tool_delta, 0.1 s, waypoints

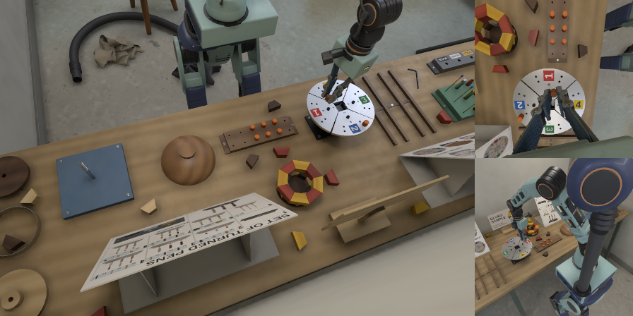R 331 677 569, -1 100 0, -58 -1 82, 15. Base. Camera 1662, 7 89 45, 100 -8 0

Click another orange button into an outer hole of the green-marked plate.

R475482500501499500485 B500500500
